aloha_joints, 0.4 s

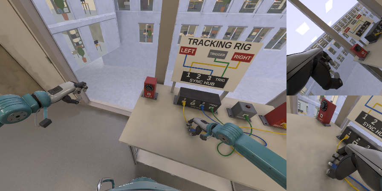R joints -2 53 -21 114 33 -47 40, 397 -288 17, -1 22 -98, 100 2 -1, 28, tips 15 25 124, 24 68 125, 7 68 125. L joints -6 81 -4 125 56 -13 13, 467 291 253, 52 -24 -82, -66 50 -56, 16, tips 17 -25 107, 17 -68 108, 6 -43 74. Torso joints 398. Base. Head 0 46. Camera 121 0 606, 70 0 -72, 0 -100 0
[-0.105, 1.411, -0.075, 2.176, 0.986, -0.222, 0.222, 0.17, 0.017, -0.025, 0.107, 0.017, -0.068, 0.108, 0.006, -0.043, 0.074, -0.041, 0.919, -0.370, 1.983, 0.571, -0.813, 0.702, 0.29, 0.015, 0.025, 0.124, 0.024, 0.068, 0.125, 0.007, 0.068, 0.125, 0.398, 0.000, 0.000, 0.000, 0.001, 0.802]

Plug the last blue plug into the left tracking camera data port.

[-0.105, 1.411, -0.075, 2.176, 0.986, -0.222, 0.222, 0.17, 0.017, -0.025, 0.107, 0.017, -0.068, 0.107, 0.006, -0.044, 0.074, -0.046, 0.952, -0.359, 1.960, 0.617, -0.778, 0.678, 0.30, 0.015, 0.025, 0.124, 0.024, 0.068, 0.125, 0.006, 0.069, 0.125, 0.398, 0.000, 0.000, 0.000, 0.002, 0.802]
